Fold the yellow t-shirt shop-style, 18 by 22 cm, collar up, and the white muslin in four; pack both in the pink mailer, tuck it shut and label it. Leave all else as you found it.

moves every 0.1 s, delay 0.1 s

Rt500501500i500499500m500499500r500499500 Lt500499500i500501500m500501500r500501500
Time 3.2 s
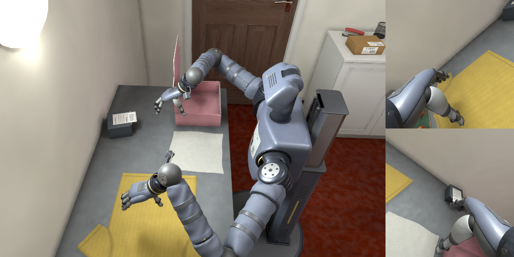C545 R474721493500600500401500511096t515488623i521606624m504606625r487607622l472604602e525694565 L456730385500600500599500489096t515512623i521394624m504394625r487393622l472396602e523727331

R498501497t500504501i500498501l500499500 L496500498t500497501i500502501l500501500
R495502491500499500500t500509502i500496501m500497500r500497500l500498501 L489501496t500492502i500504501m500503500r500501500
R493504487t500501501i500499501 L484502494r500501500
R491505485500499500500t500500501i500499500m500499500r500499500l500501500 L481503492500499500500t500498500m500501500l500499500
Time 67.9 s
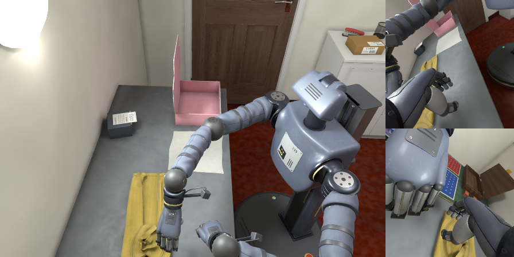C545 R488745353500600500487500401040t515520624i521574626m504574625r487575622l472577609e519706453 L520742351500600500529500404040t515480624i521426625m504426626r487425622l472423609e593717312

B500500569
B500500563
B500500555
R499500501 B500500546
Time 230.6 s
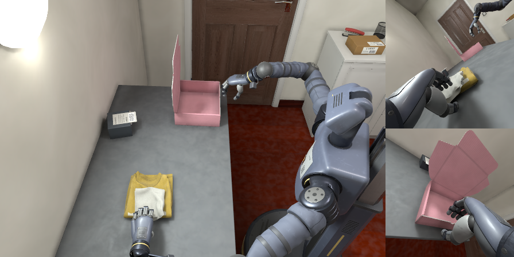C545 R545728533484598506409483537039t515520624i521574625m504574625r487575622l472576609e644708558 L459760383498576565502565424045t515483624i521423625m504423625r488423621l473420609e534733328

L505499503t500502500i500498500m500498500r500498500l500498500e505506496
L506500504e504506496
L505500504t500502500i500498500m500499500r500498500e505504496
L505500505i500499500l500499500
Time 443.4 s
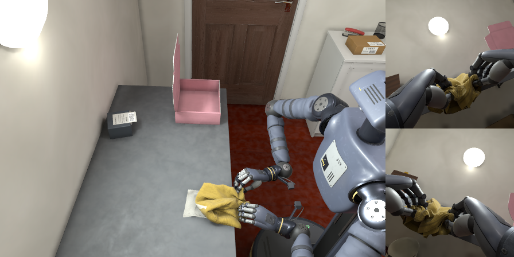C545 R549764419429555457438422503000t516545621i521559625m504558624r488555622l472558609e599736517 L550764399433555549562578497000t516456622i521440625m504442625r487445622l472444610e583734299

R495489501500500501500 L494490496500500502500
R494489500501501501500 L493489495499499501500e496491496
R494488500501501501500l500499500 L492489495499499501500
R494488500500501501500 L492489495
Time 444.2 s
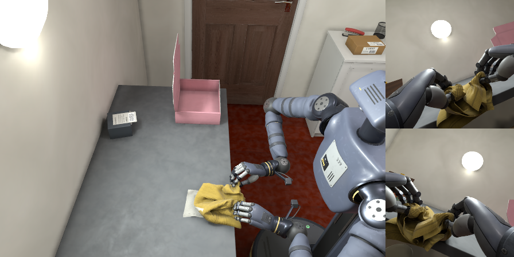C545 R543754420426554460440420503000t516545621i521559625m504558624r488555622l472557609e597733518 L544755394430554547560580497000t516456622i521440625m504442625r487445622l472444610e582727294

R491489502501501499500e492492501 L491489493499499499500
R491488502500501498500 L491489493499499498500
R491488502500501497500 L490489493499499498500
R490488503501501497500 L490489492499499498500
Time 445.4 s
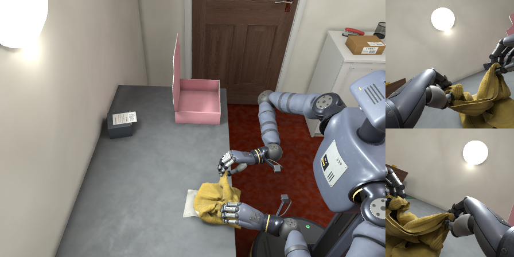C545 R530740423432565466430428503000t516545621i521559625m504558624r488555622l472557609e589724520 L530741384434564540569573497000t516456622i521440625m504442625r487445622l472444610e582711285

R489491502501502496500 L488491495499499496500
R489491502501502496500e489489499 L488491495499498497500e496486498
R488491502501501496500 L488491494498498496500
R488492502501501496500 L487491495498499496500
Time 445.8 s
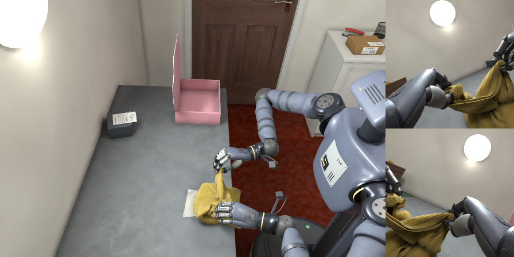C545 R525736424435569468426432503000t516545621i521559625m504558624r488555622l472557609e585720519 L525737381437568538573568497000t516456622i520440625m504442625r487445622l472444610e581705284

R489492502502501496500 L487492496498499496500t501489496
R489492502502501496500 L488492496498499496500
R488492502501502496500 L488492495498498496500i500510497r500501500
R488493502501502496500 L488493496498498496500m501504499
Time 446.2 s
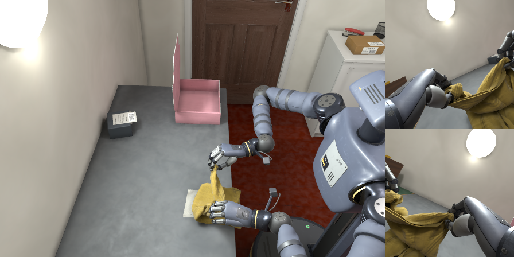C545 R520733425439574471422437503000t516545621i521559625m504558624r488555622l472557609e581716519 L519734379441573535577564496000t516456622i521440625m504442625r487445622l472444610e580700283

R489493501501501496500 L488493497498499496500
R490493501501501496500 L488493497499499496500t501488495i499511496
R490494501501501496500 L489493496499499496500m500504498r500501500l500501500
R490495501501501496500 L489494497498499496500e496487501
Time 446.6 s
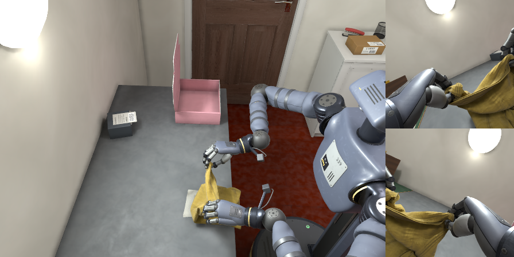C545 R515730426443578473419442504000t516545621i521559625m504558624r488555622l472557609e578713518 L514731378445578532581558497000t516457622i521441625m504442625r487446622l472444610e579696283

R491495501501501497500 L490494498498499496500
R494497501501500498500 L494497499
hold
hold
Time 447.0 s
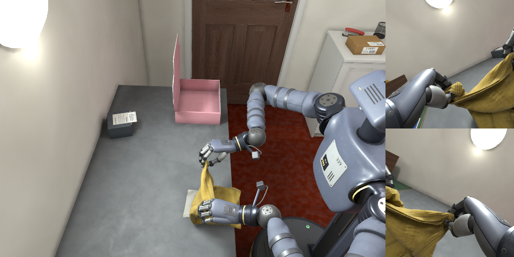C545 R512729426447581474416446503000t516545621i521559625m504557624r488555622l472557609e576710517 L511730377449581530584555496000t516457622i520441625m504442625r487447622l472445610e577692284

hold
hold
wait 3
R495499502500501499500 L495499500499500499500
R490499504501501498500 L489499501499499498500
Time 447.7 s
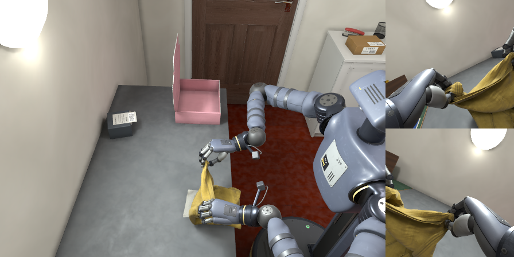C545 R512729426446580474416445503000t516545621i521559625m504557624r488555622l472557609e576710517 L511730377449580530584555496000t516457622i520441625m504442625r487447622l472445610e577692284

R487500504501500497500e496492499 L487500502499499497500
R487500504501500497500e496492499 L487500502499500497500
R487500504501501497500e497495500 L486500501499499497500
R487500504500501497500e497495499 L486500501499499498500
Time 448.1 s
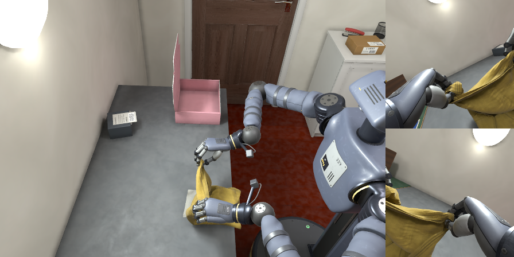C545 R507729428449583476414449504000t516545621i521559625m504557624r488555622l472557609e575708517 L506730377452583528586551496000t516457622i520441625m504442625r487447622l472445609e575690286

R486500504501501497500 L486500501499500498500
R486501504 L486500501499500497500
R486501503501500498500 L486500502499499497500
R486501504501500497500 L486500502498499497500e491492509
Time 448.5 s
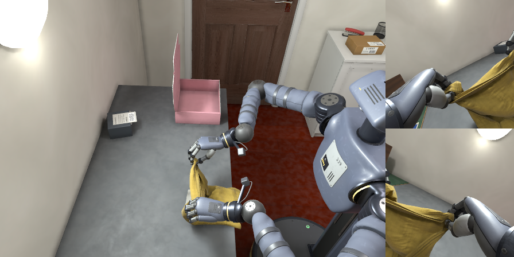C545 R501729429452585478412452504000t516545621i521559625m504557624r488555622l472557609e573706516 L500730378455585527588548496000t516457622i520441625m504442625r487447622l472445609e572689289

R486500505501501497500 L486501502498499497500
R485501505501501497500 L485501502
R485501504501501497500 L485501501499500498500
R486502503501501497500 L486502501499499497500
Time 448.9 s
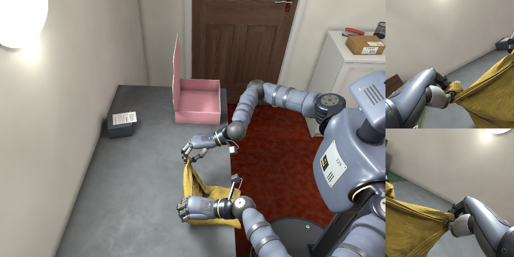C545 R495730431456588479410456504000t516545621i521559625m504557624r488555622l472557609e571705514 L493730378458588524590544496000t516457622i520441625m504442625r487447622l472445610e568686292

R486502503501500497500 L486502502498499497500
R485503504501500498500e495495495 L485502502498499497500
R485504505501501498500e495493496 L485503501
R486505504501501497500e495497495 L485505502499500498500
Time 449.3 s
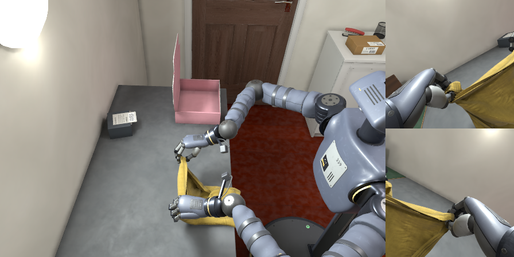C545 R488731433460590481408460504000t516545621i521559625m504557624r488555622l472557609e569703512 L487732379462590521592540496000t516457622i520441625m504442625r487447622l472445610e565685296

R486506503501501497500e495500494 L486507502498500497500
R485507504501500498500 L485506502498499497500
R485508504502500498500 L485508502
R486510504502501497500 L486509502499499498500
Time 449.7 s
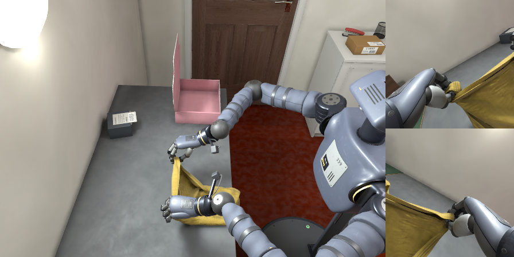C545 R482734434464592483407464504000t516545621i521559625m504557624r488555622l472557609e567702510 L480734380466592519593536496000t516457622i520441625m504442625r487447622l472445610e562684301

R486510503501501498500 L486510502498500498500
R486510503501500498500e498503496 L486510502498500498500e493499513
R487511503501500498500e495501493 L487510502499499498500
R487511503501501498500e494499492 L487509502499499498500
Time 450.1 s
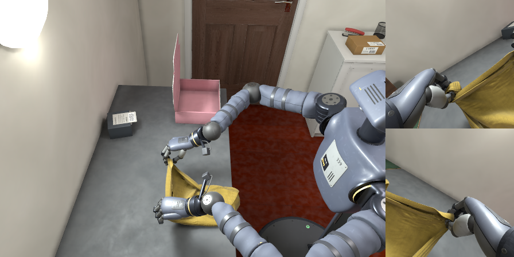C545 R476738436467593485406467504000t516545621i521559625m504557624r488555622l472557609e565703507 L474739380469593517594533496000t516457622i520441625m504443625r487447622l472445610e559685306

R487510503501501498500e494499492 L488511501498500498500
R487509503501500498500e495502492 L488511501499500498500
R488510503501500498500e495502492 L488510501499499498500
R489511502501501498500 L489510502
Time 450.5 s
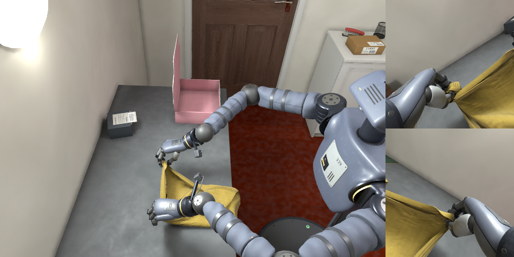C545 R470743437470595487405471504000t516545621i521559625m504557624r488555622l472557609e562703503 L469744381472595515596529496000t516457622i520441625m504443625r487447622l472445610e556686312

R489511503 L489511501499500499500
R489511502501500499500 L489511501498500498500
R489511502502500498500 L490511501
R490511502 L491511501499500499500
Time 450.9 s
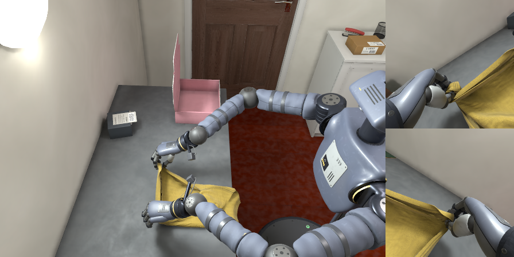C545 R465748438473595488404473504000t516545621i521559625m504557624r488555622l472557609e560704499 L464748381474596513596527496000t516457622i520441625m504443625r487447622l472445610e554688317

R491511501501501499500 L491512500499499499500
R491512501 L491511500499499499500
R491512502501500499500 L491511501
R492512502 L492511500
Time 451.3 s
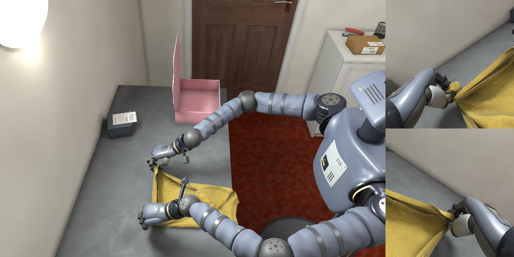C545 R461753439475596490403475505000t516545621i521559625m504557624r488555622l472557609e558706495 L460754382476596512597525496000t516457622i520441625m504443625r487447622l472445610e552691322

R493511502 L493511500
R493511502 L493510500e498505509
R493510501 L493511500e497505511
R493510501 L493510501
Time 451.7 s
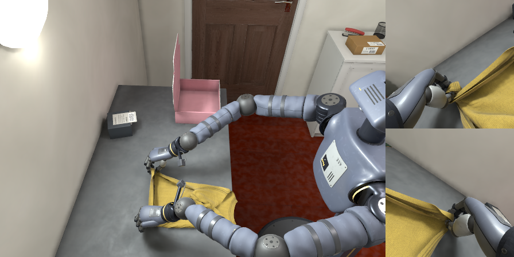C545 R457759439475596491403476504000t516545621i521559625m504557624r488555622l472557609e557708491 L456759382476596511597525496000t516457622i520441625m504443625r487447622l472445610e551694326

R494510502 L494510500
R495510501 L495509500
R497506501 L497506499
hold
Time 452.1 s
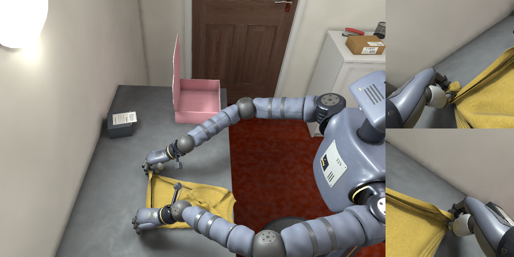C545 R455763440475596491403476504000t516545621i521559625m504557624r488555622l472557609e557710488 L453763382476596511597525496000t516457622i520441625m504443625r487447622l472445610e550697330

hold
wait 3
L500500501t500491497i500509497m500503499
L500500502t500492497m500502499
L499500503t500496498i500506498m500501499r500498500l500498500
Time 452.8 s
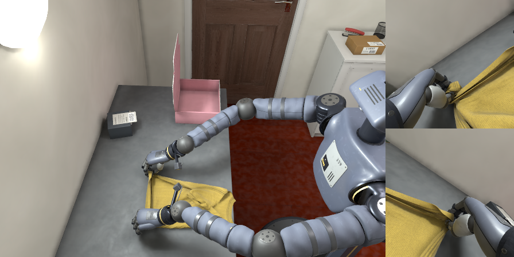C545 R454764440475596491403476504000t516545621i521559625m504557624r488555622l472557609e556710488 L453763382476596511597525496000t516457622i521441625m504443625r487447622l472445609e550698330

Lt499505501i500501499m500498500r500494500l500494500
L500500502t499511502i500497500m500496501r500491500l500492500
L500500501t499512502m500495501l500493500
Lt499511502
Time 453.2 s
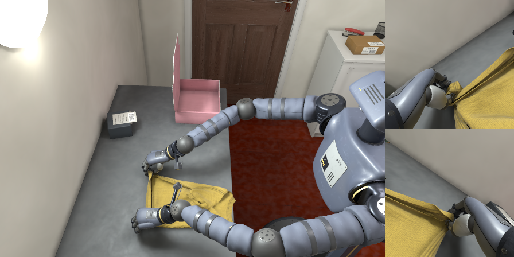C545 R454764440475596491403476504000t516545621i521559625m504557624r488555622l472557609e556710488 L453763383476596511597525496008t516462623i521440625m504440625r487440622l472438610e550698331

Lt498509501m500499500
Lt498508501
Lt498510501i500497500m500498500r500497500l500497500
Lt498509501
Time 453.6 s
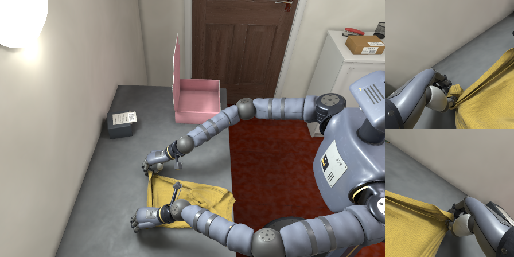C545 R454763440475596491403475504000t516545621i521559625m504557624r488555622l472557609e557710488 L453763383476596511597525496016t516469624i521438625m504438625r487438622l472436610e550698331

Lt498509501
Lm500499500
Lt498509501i500497500m500497500r500497500l500497500
Lm500497500
Lt498509501
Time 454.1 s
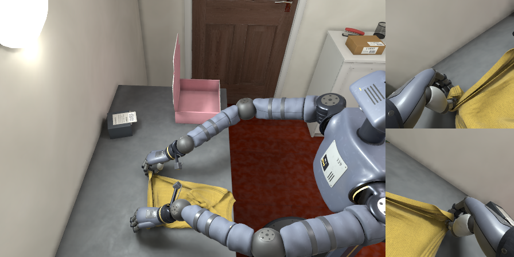C545 R454763440475596491403475504000t516545621i521559625m504557624r488555622l472557609e557710488 L453763383476596511597525496024t515473624i521435625m504435625r487434622l472432610e550697331

L500503499t498508500
Lt498509500i500497500m500497500r500497500l500497500
Lt498509500
Lt498510500i500496500m500496500r500496500l500495500
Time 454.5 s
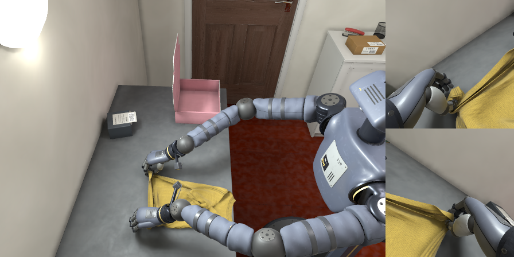C545 R454763440475596491403475504000t516545621i521559625m504557624r488555622l472557609e557710488 L453763383476596511597525496031t515477624i521431625m504431625r487431622l472429610e550697331

hold
L500503499t498511500i500496500m500496500r500496499l501496500
L497500498
L494497496t498511500i500497500m500496500r500496500l500497500
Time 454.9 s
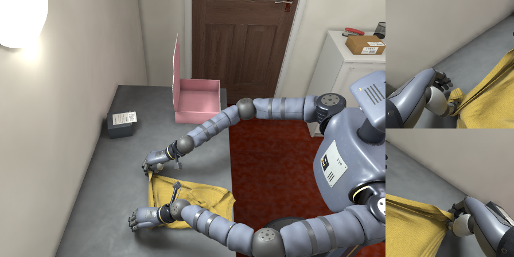C545 R454763440475596491403475504000t516545621i521559625m504557624r488555622l472557609e556710488 L453762383476596512597525496040t515482624i521427625m504427626r487427622l473424610e550697331

L492495494i500498500
L492492493i500498500l500498500
L494490493t499501501r500499500
L496489493t500498501i500501500m500501500r500502500l500502500
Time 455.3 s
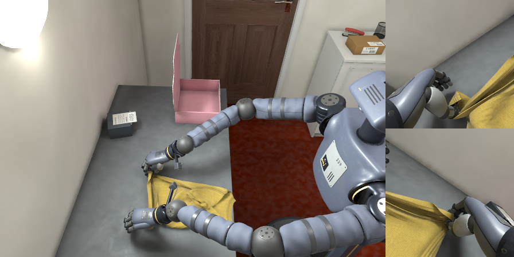C545 R454764440475596491403476504000t516545621i521559625m504557624r488555622l472557609e556710488 L449760381476596511597525496052t514491624i521424625m504424626r487423622l472421610e550697332

L496488492t501490500i500504499m500502499r500507500l500507500
L496487492t501494500i500499500m500499500r500499500l500499500
L496487492t501498500i500501500m500501500r500499500l500499500
R500500500 L497487492t500499500i500497500m500498500r500495500l500495500
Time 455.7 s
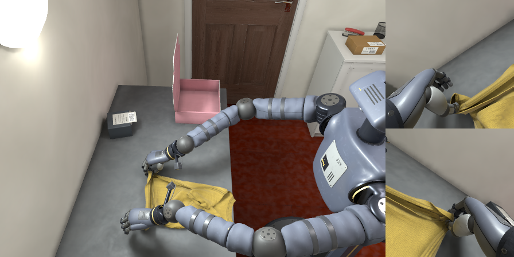C545 R454764440475596491403476504000t516545621i521559625m504557624r488555622l472557609e557710488 L448754377476596511597525496045t515484624i521425625m504424625r487426622l472424610e550694331

L497487492i500498500e500491496
L497488491e500491496
L497489491
L497491490
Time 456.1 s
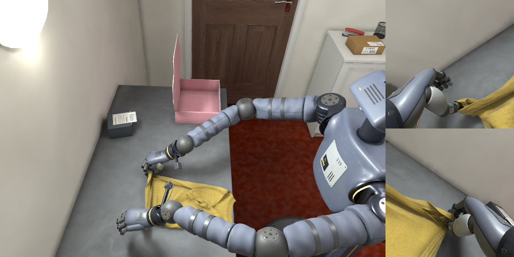C545 R454764440475596491403476504000t516545621i521559625m504557624r488555622l472557609e556710488 L446749374476596511597525496046t515484624i521423625m504423625r487423622l472421610e550691329

L496491490
L496492491
L497493491
L497494492
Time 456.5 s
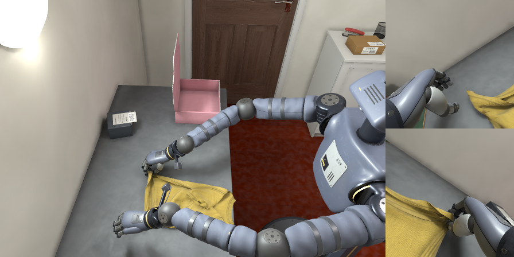C545 R454764440475596491403476504000t516545621i521559625m504557624r488555622l472557609e556710488 L445746370476596511597525496046t515484624i521423625m504423625r487422622l472421610e550690327

L498496494
hold
hold
hold
R501500500 L501500501
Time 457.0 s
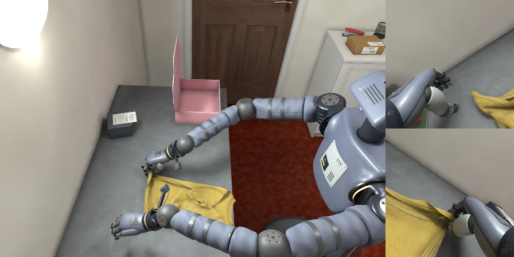C545 R454764440475596491403476504000t516545621i521559625m504557624r488555622l472557609e556710488 L444744367476596511597525496046t515484624i521423625m504423625r487422622l472421610e551689326

R503500500 L503500501 B502500500
R505500500 L505500500 B505500500
R506500500 L507500500 B508500500
R508501500 L509501499 B509500500
